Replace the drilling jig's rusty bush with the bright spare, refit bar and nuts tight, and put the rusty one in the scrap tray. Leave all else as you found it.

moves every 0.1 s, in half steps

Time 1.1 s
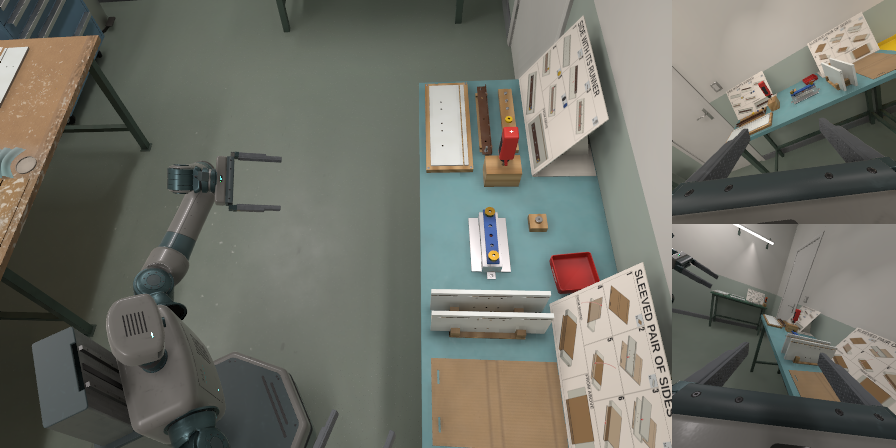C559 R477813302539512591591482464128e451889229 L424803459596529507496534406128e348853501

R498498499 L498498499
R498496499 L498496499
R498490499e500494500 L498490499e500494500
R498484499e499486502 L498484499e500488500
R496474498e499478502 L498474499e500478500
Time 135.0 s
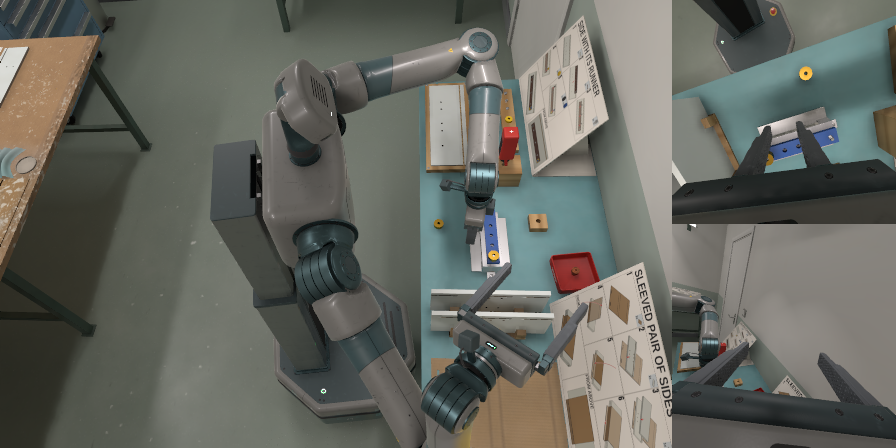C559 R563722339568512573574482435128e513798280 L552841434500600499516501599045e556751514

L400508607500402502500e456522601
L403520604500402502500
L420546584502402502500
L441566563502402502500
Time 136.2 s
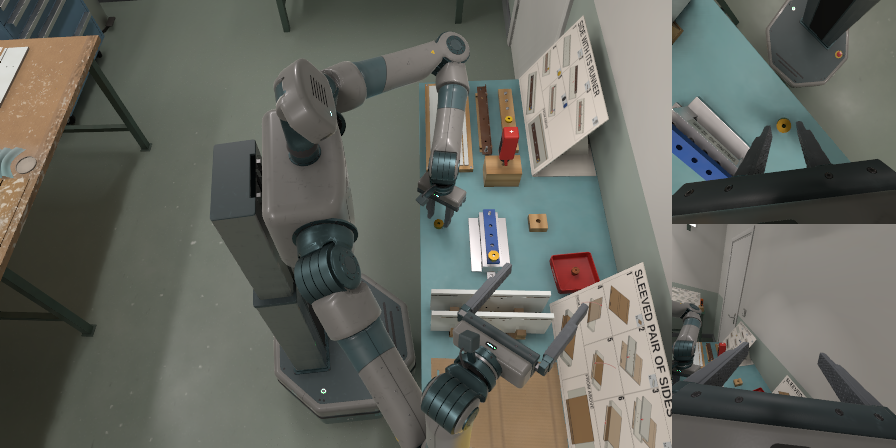C559 R563723339568512573573482434128e513798281 L534855453500600499420500560045e542771536

L498520502500484500500
L498538502500470500500
L498544502500470500500e491534495
L498534502
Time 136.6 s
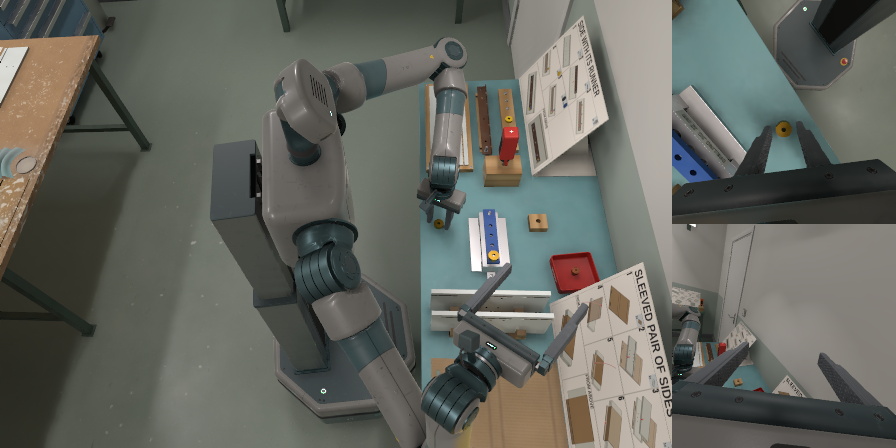C559 R563723339568512573573482434128e513798281 L534861453499600500412500548045e541775536

L498518500500494498500
L498510500500500498460
L498504500500500500460
L498500502500500500463
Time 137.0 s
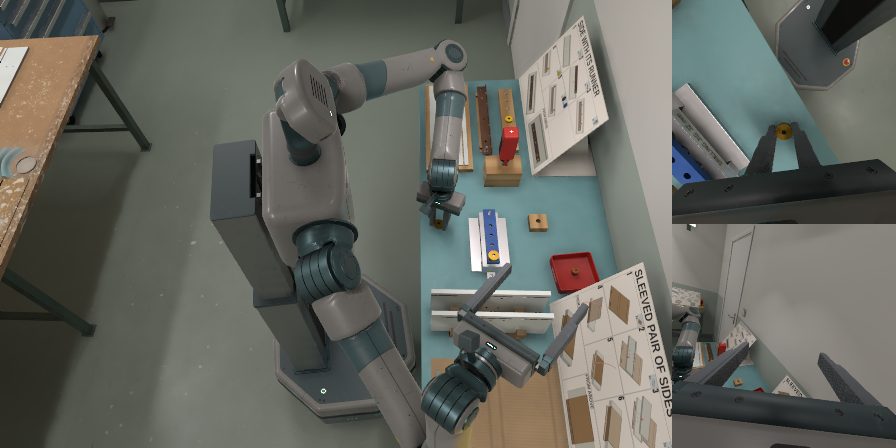C559 R563723339568512573573482434128e513798280 L534863453500600500412500547029e541777535

hold
hold
hold
L498472502500456500500
L498446502500412500500
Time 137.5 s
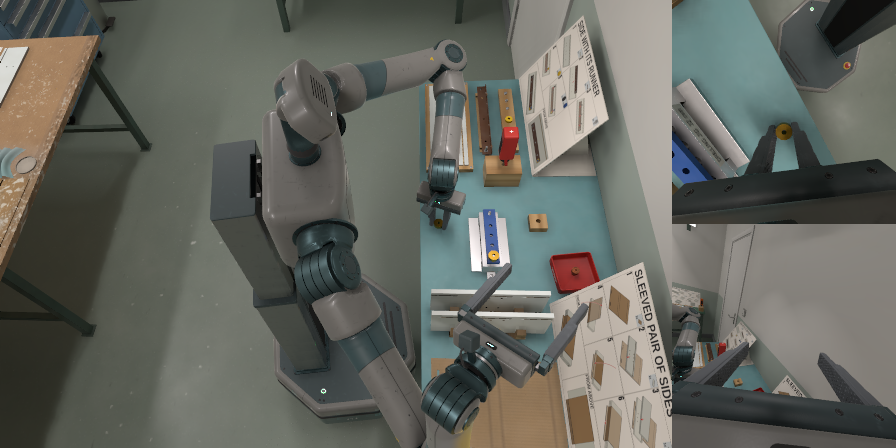C559 R563723339568512573573482434128e513798280 L534861453500600500407500536029e541777536

L500420502500376500500e492498513
L502414502500368500500e497492510
L514416502500366500500e499488506
L528422500500366500500e502488502
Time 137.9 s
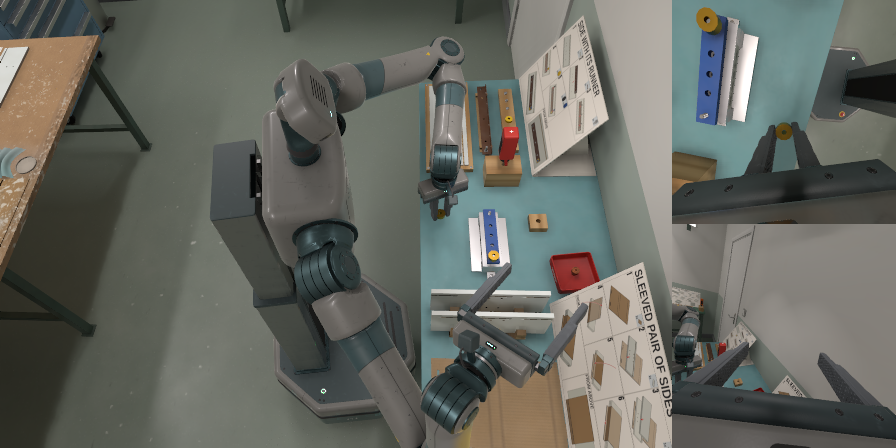C559 R563722339568512573573482434128e513798280 L535847453500600499408500460029e540776538

L546436500500366500500e502490500
L561452500502366500500e505496497
L573470500502366500500e505502495
L581482499500366498500e503508490
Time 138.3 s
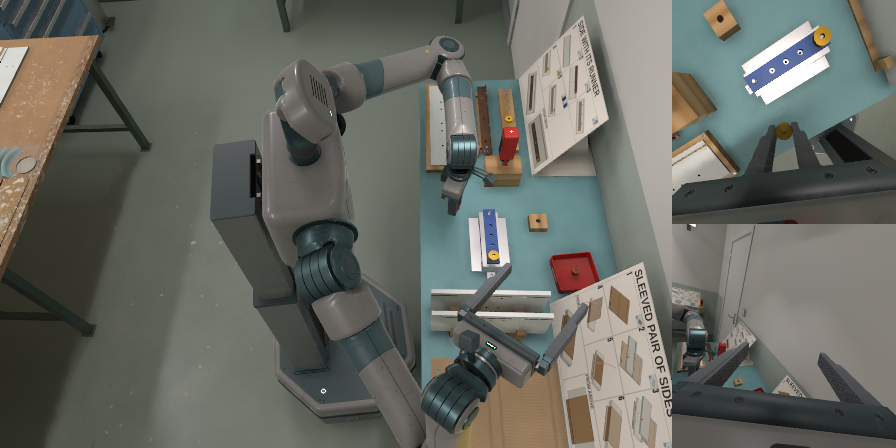C559 R563723339568512573573482434128e513798280 L546839453499600500465500406029e540775538

L583492499500366498500e504512488
L585496500500366498500
L581502501500366498500
L577504500500366498500
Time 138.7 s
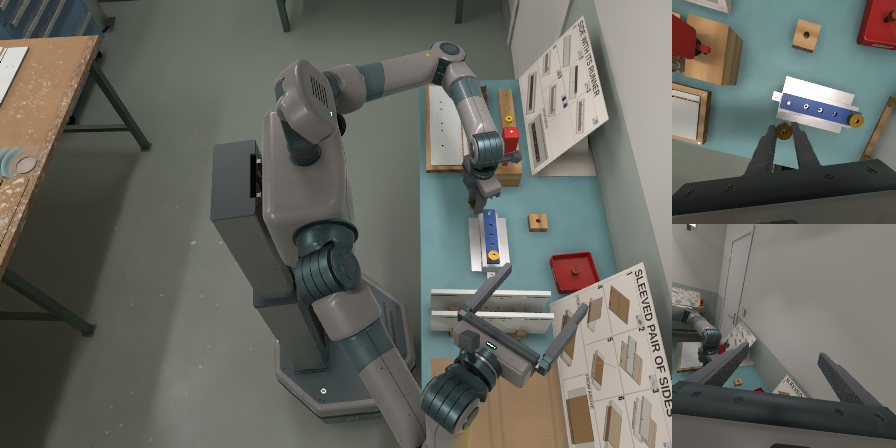C559 R563723339568512573573482434128e513798280 L561839453499600500542500409029e541778535

L566510501500366498500
L553514499500366498500
L534522501500366498500e497534481
L516526500500374500500
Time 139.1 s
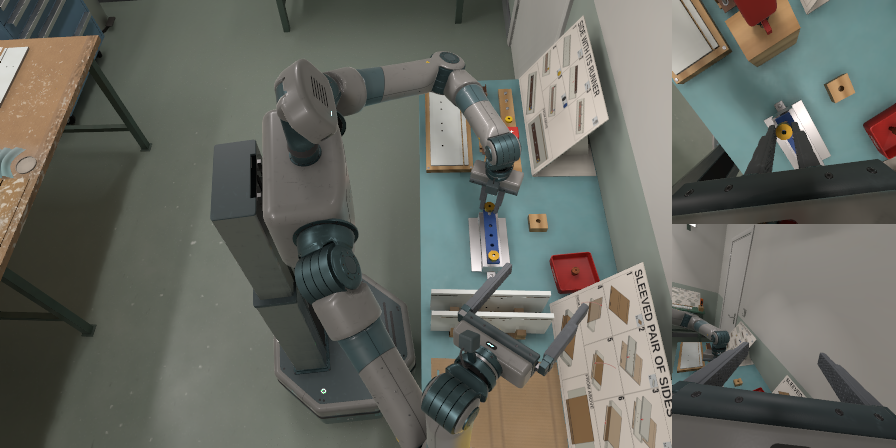C559 R563723339568512573573482434128e513798280 L570842452500600500594500467029e540783532

L506522503500410500500
hold
hold
hold
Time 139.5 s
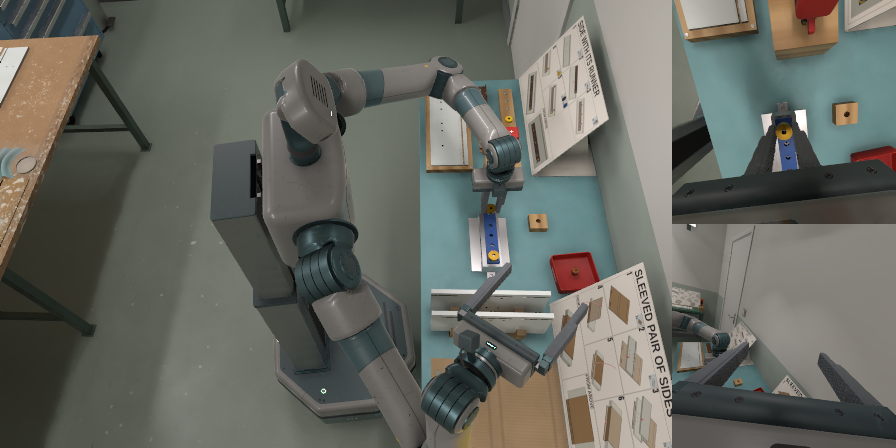C559 R563723339568512573573482434128e513798280 L570844452500600499600500496029e539787531

hold
L496504499502488500500
L496512499502476498500
L496516499502478498500
L498514502500494498500
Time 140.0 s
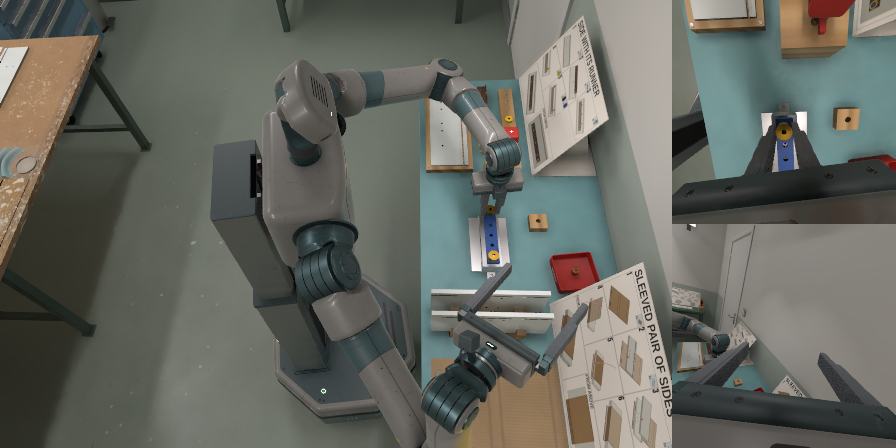C559 R563723339568512573573482434128e513798280 L570846452501600501600499506029e539789530

L498508502500542500500
L496504501498590502500
L496500501500626502500
L496500501500638502500
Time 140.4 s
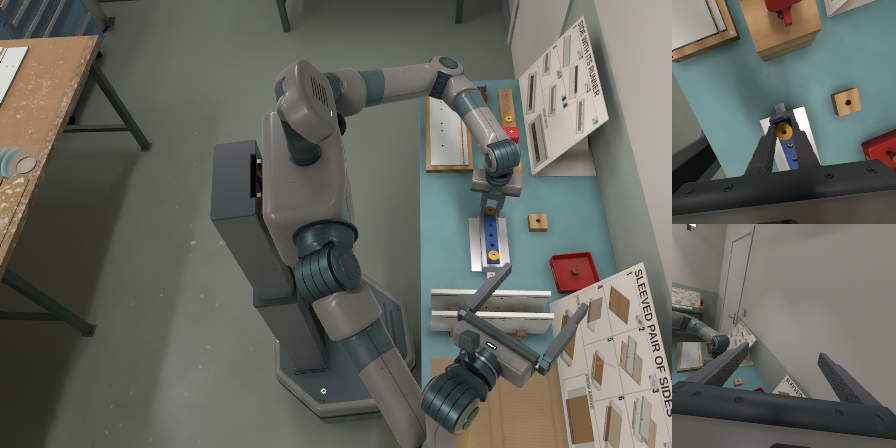C559 R563723339568512573573482434128e513798280 L570847452501600500594499467029e540786531

L496500501500642502500e513460506
L496500501500642502500
L496500501500642502500
L496500501502642502500
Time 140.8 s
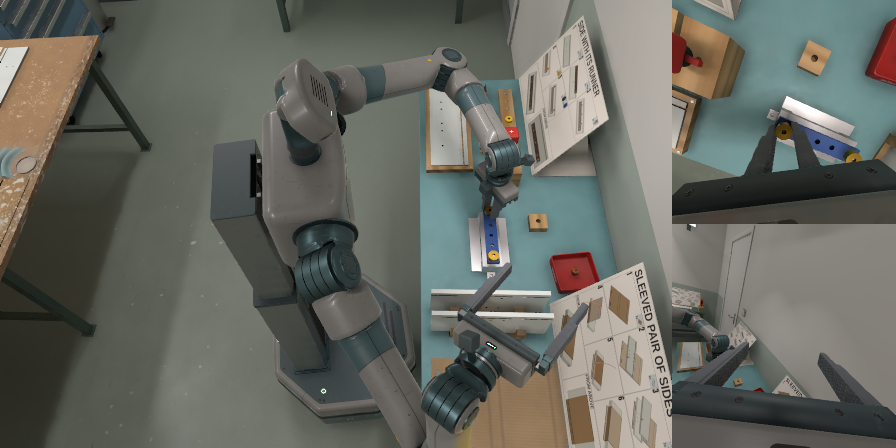C559 R563723339568512573573482434128e513798281 L570847452501600500538500408029e542780533

L496500501502642500500
L496500501502642500500
L496500501500640502500e512466500
L496500501500640502500
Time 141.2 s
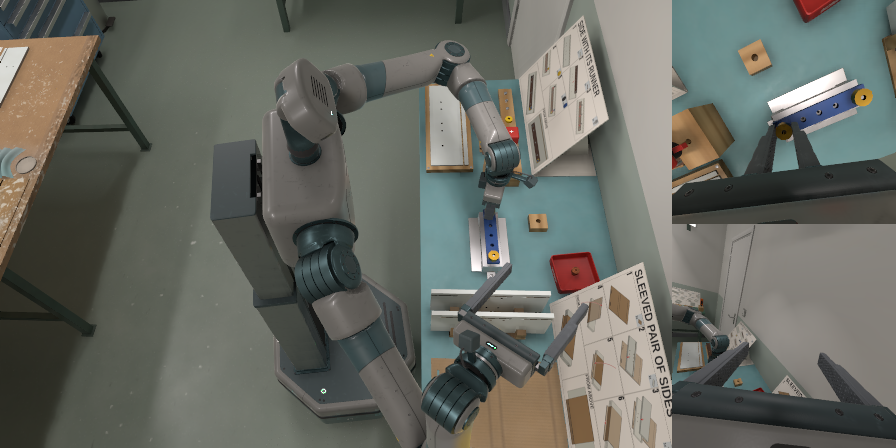C559 R563723339568512573573482434128e513798281 L570847452501600500457500410029e543774533

L496500501502640502500
L496500501502642500500
L496500501500642500500
L496500501500642500500
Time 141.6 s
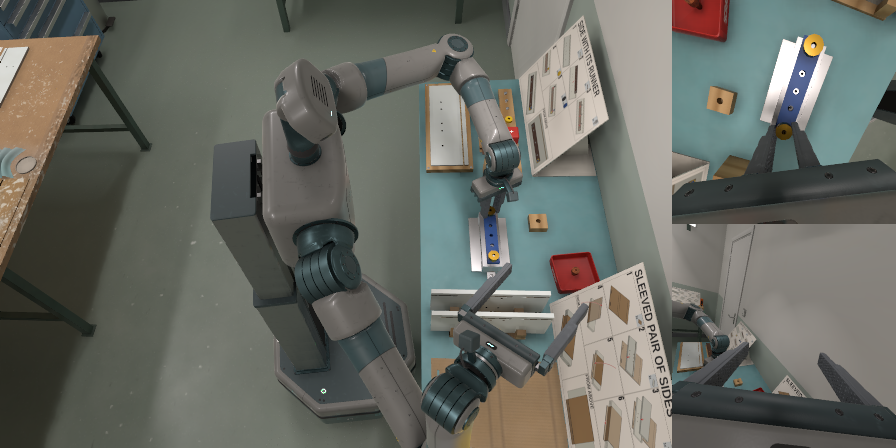C559 R563723339568512573573482434128e513798280 L570847452500600500404500472029e545769533

L496500501500642500500e511466495
L496500501500642500500
L496500501500642500500
L496500501502642500500
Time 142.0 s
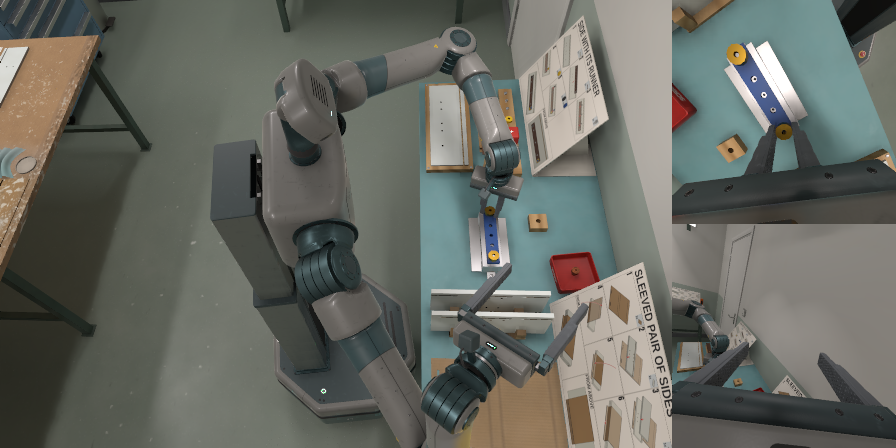C559 R563723339568512573573482434128e513798280 L570847452501600500415501552029e546764533

L496500501502642500500
L496500501502640500500
L496500501502640502500
L496500501502642502500
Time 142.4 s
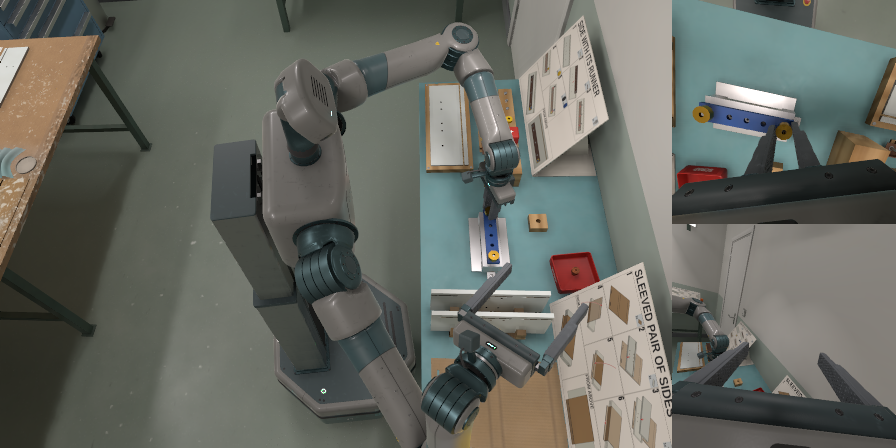C559 R563723339568512573573482434128e513798280 L570847452501600500481500598029e547760532

L496500501502642502500
L496500501502642500500e510474489
L496500501502642500500
L496500501502634500500
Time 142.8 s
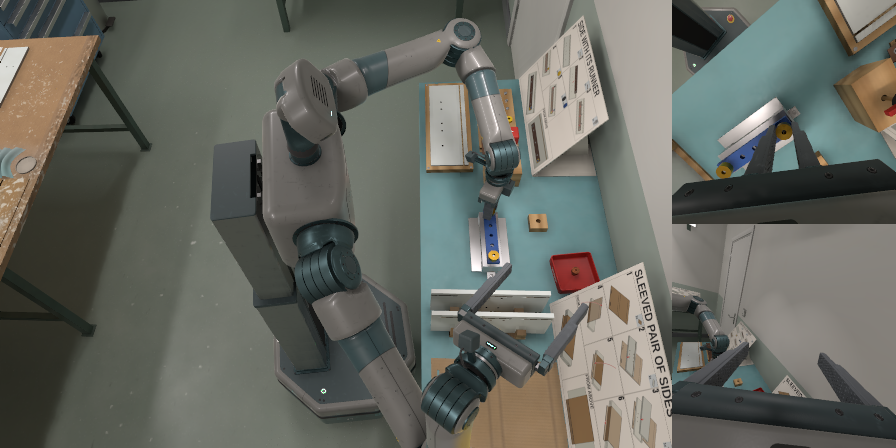C559 R563723339568512573573482434128e513798280 L570847452500600500552500585029e548756531

L496500501502594500500
L496500501500550500500
hold
hold
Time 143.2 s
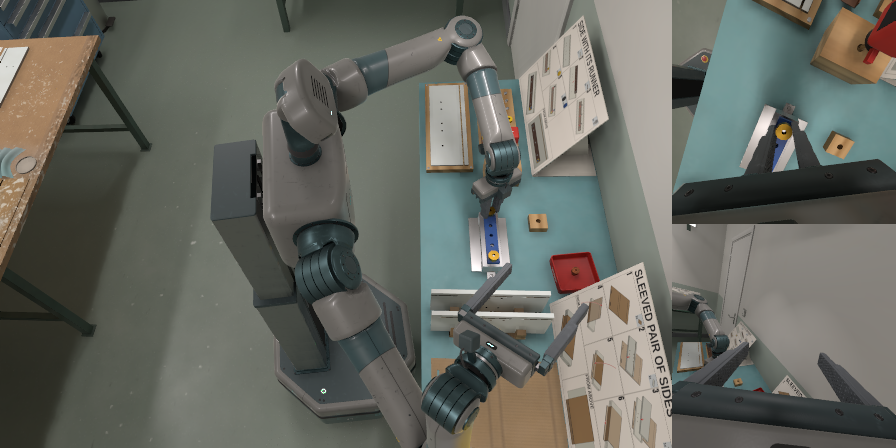C559 R563723339568512573573482434128e513798280 L570847452500600500588500548028e549754531

hold
L496500501500452500512
L496498501500406500500
L500496502500370500500e498516500
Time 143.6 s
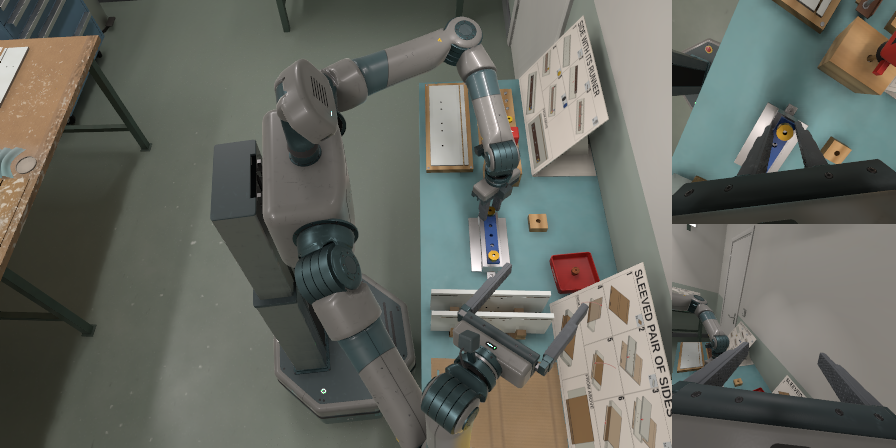C559 R563723339568512573573482434128e513798280 L570847452500600500576500565040e549755531

L500496502500360500500
L500498502500358500500
L498500502500358498500
L500498502500358498500
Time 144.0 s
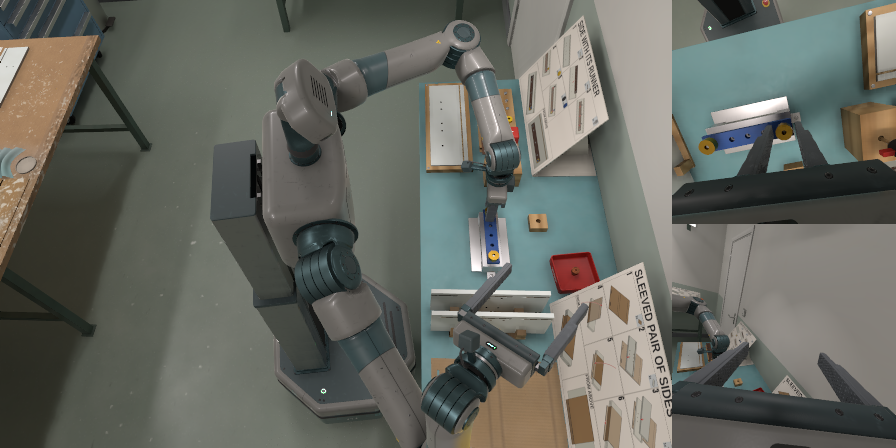C559 R563723339568512573573482434128e513798280 L570847452500600500503500600040e548759532

L498498502500360498500
L498498502500360500500
L498500502498360500500e494524501
L498500500498358498500
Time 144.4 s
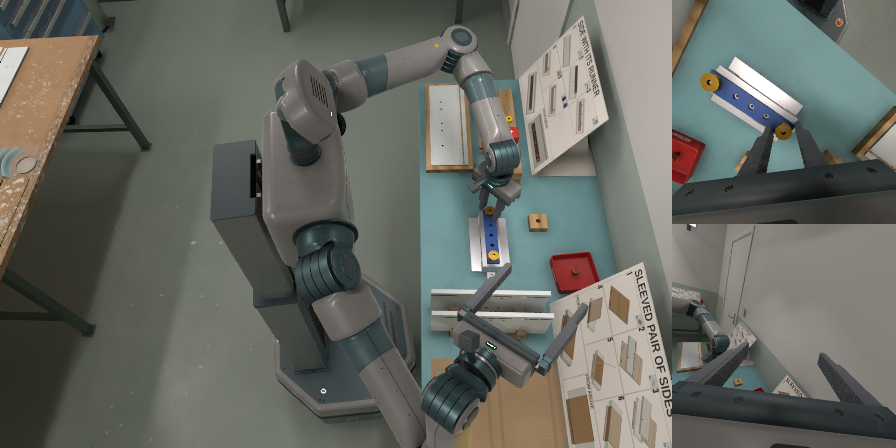C559 R563723339568512573573482434128e513798280 L570847452500600500428499569040e547763532

L498498502500358498500
L496498501500358500500
L498498502500358500500
L498500502500360498500
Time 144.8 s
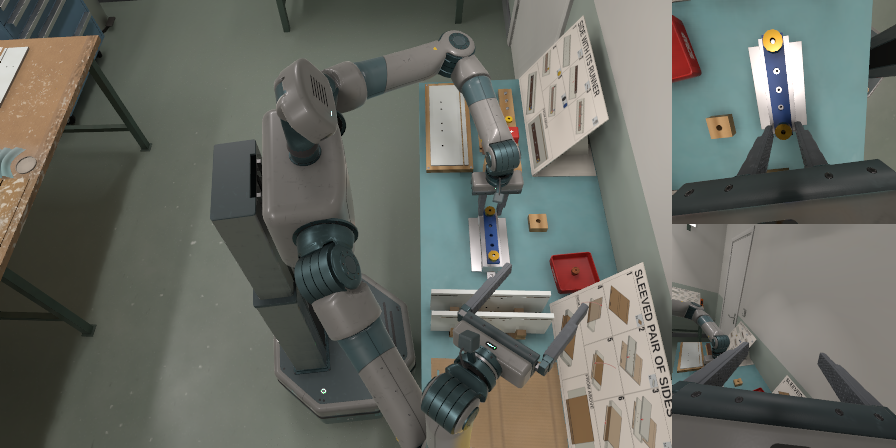C559 R563723339568512573573482434128e513798281 L570847452500600500400500492040e545768533

L498500502500360498500e494526499
L498500502500360498500
L498498502498358498500
L498498502500358498500
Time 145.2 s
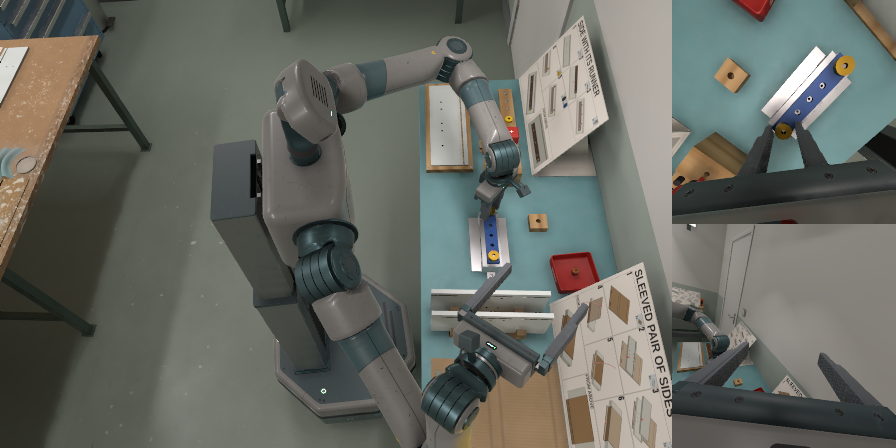C559 R563723339568512573573482434128e513798280 L570847452500600500439500421040e544773533

L498498502500358500500
L498498502500360500500
L498500502500360500500e490530499
L498500502500360498500
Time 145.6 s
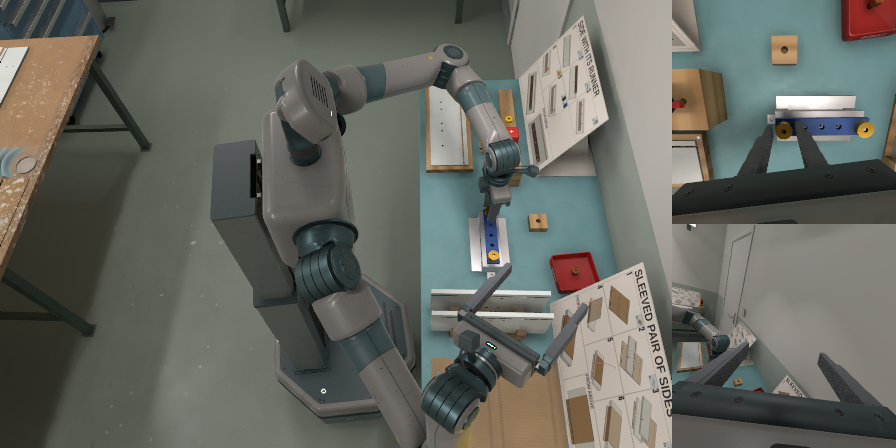C559 R563723339568512573573482434128e513798280 L570847452500600500517500402040e542778533

L500498502500358498500
L498498502500358498500
L498498500500358500500
L498500500500360500500e489534490
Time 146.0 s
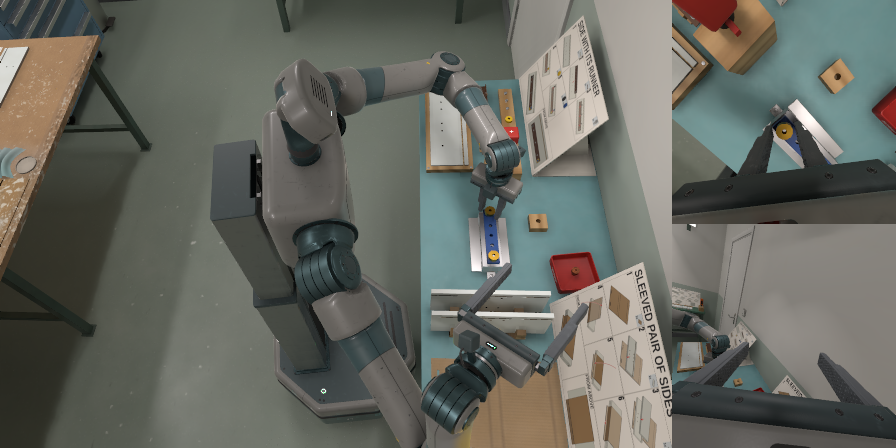C559 R563723339568512573573482434128e513798280 L570847452500600500579500439040e540784532

L498500502500374500460
L498498502500452500500
L498500502500540500500
L496500501500610500500
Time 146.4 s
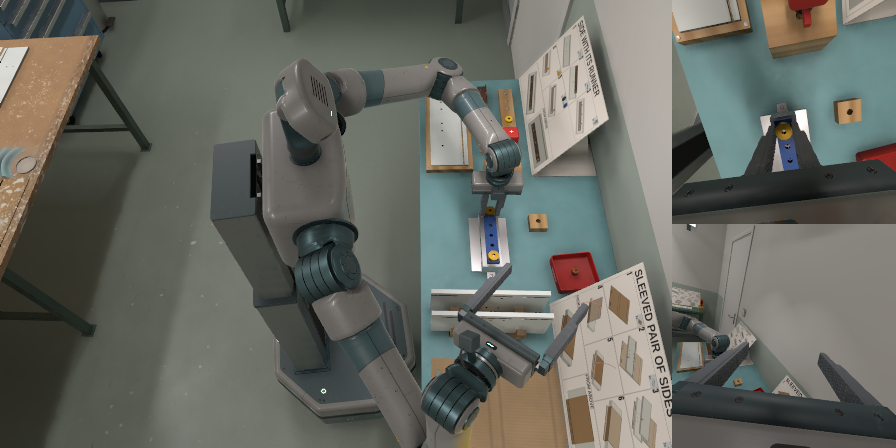C559 R563723339568512573573482434128e513798281 L570847452500600500599500484029e539787531

L496500501500636500500
L496500501500642500500
L496500501500642500500e516460504
L496500501500642500500
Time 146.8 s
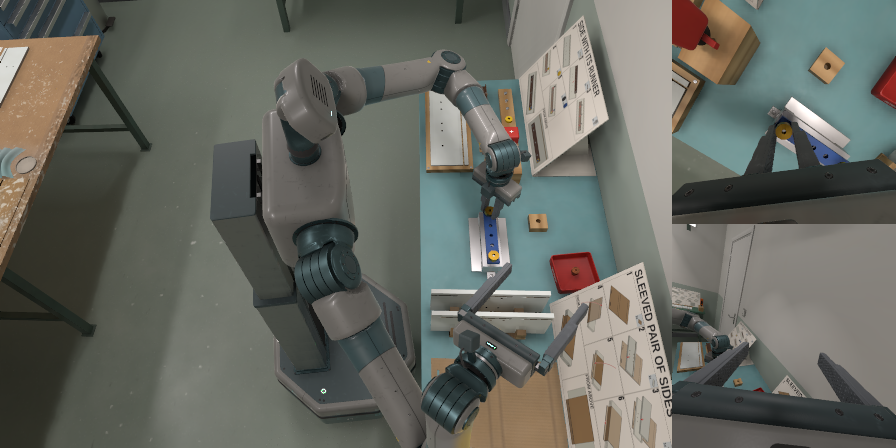C559 R563723339568512573573482434128e513798281 L570847452500600500557500418029e541781532

L496500501500642500500
L496500501500642500500
L496500501500642500500
L496500501500642500500
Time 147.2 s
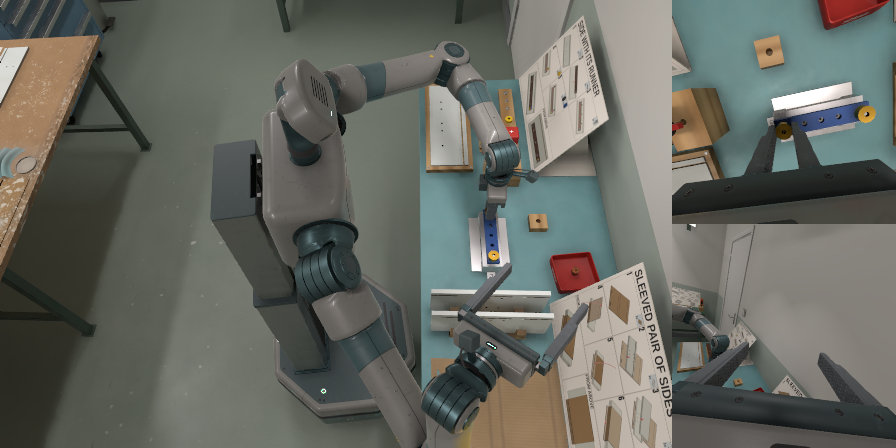C559 R563723339568512573573482434128e513798280 L570847452500600500476500403029e543775533

L496500501500640500500e513464496
L496500501502640500500
L496500501502642500500
L496500501502642500500
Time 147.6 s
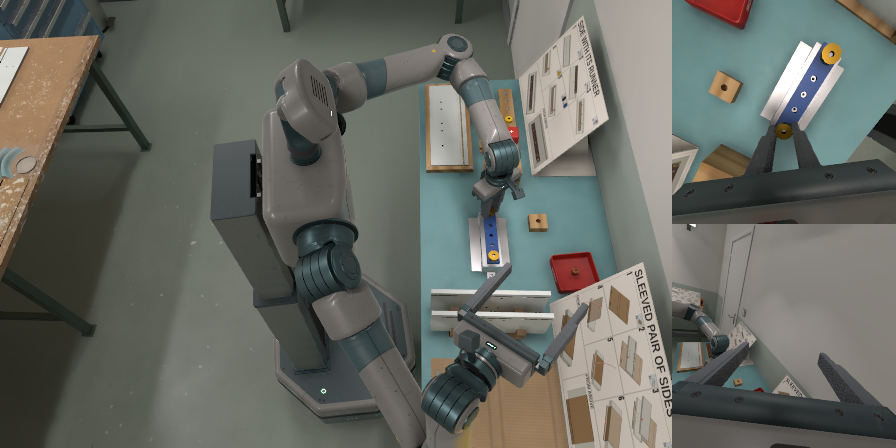C559 R563723339568512573573482434128e513798280 L570847452501600500412501452029e545769533

L496500501500642502500
L496500501500642502500
L496500501500642502500
L496500501500642500500
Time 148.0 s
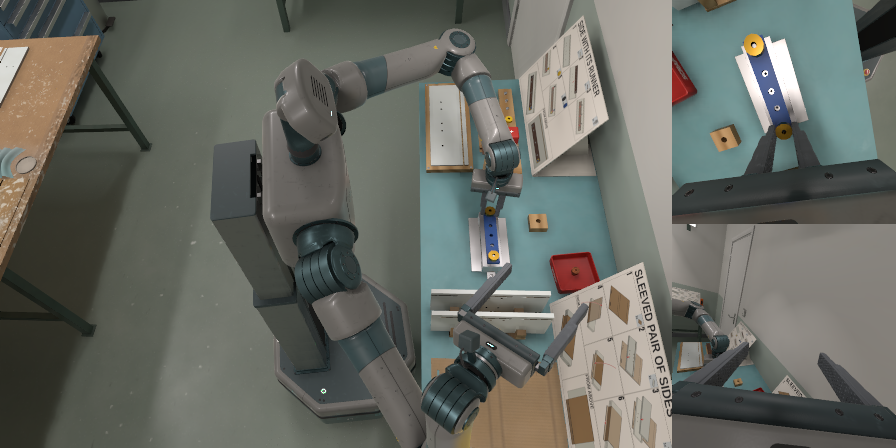C559 R563723339568512573573482434128e513798280 L570847452501600500406501534029e546765533

L496500501500640500500e509472493
L496500501502640500500
L496500501502640500500
L496500501502642502500
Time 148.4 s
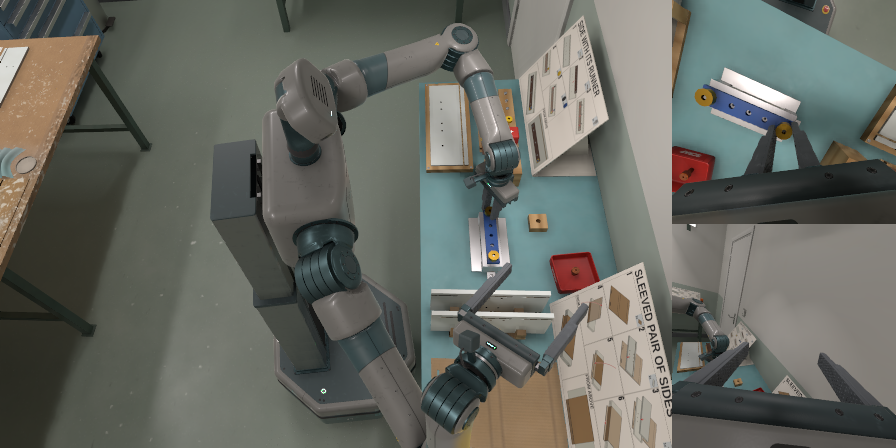C559 R563723339568512573573482434128e513798280 L570847452501600500461500592029e547761532

L496500501502642502500
L496500501502642502500
L496500501502642500500
L496500501500642500500e507474493
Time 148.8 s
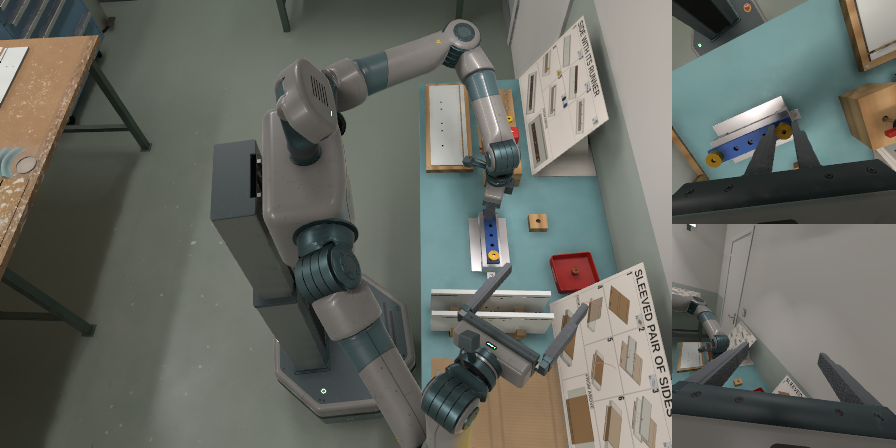C559 R563723339568512573573482434128e513798281 L570847452500600500543500590029e548757531

L496500501500634500500
L496500501502594500500
L496498501502550500500
hold
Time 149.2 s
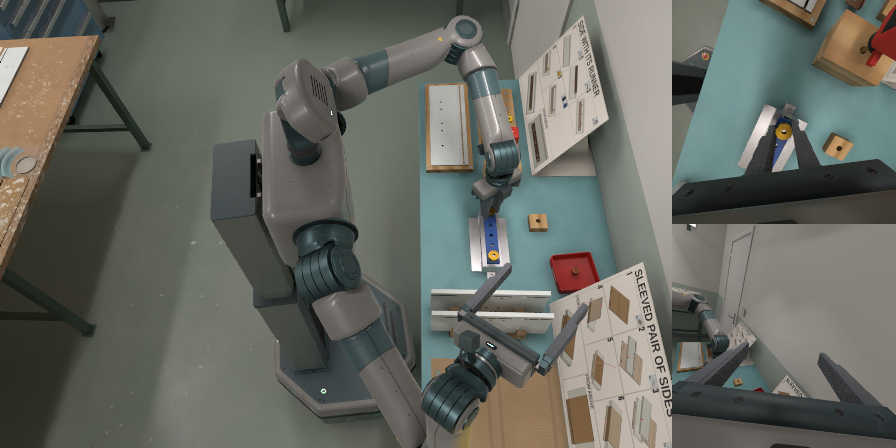C559 R563723339568512573573482434128e513798281 L570847452500600500587500549029e549754530

hold
L496498501500500500500
hold
L496498501500492500512
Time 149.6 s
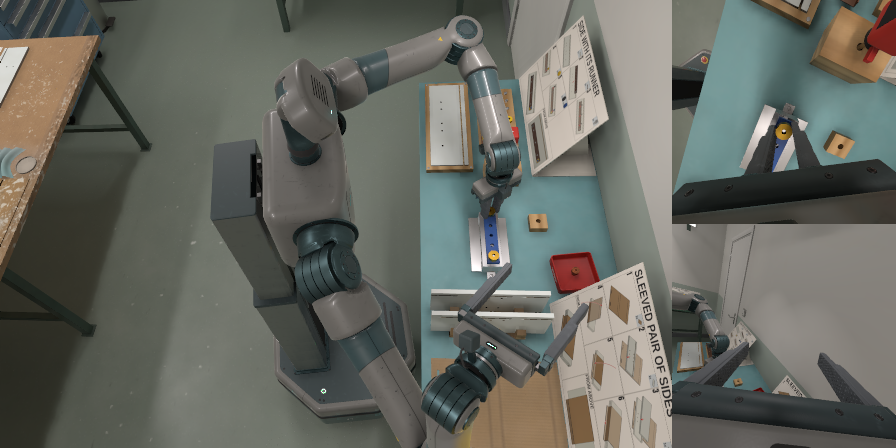C559 R563723339568512573573482434128e513798281 L570847452500600500588500547031e549753530

L496498501500452500500
L498498502500408500500
L500498502500374500500
L500498502500362498500
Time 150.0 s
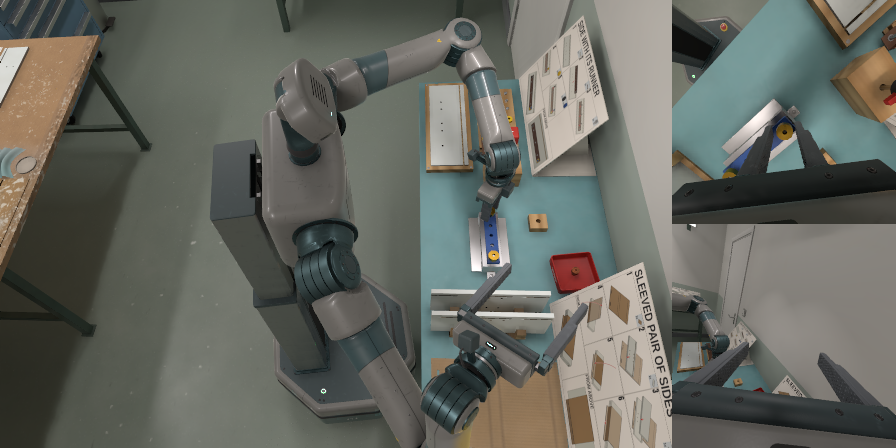C559 R563723339568512573573482434128e513798281 L570847452500600500553500585041e549756531

L500500502500358498500e495524503
L498498502500358498500
L498500502498358500500
L498498502498360500500
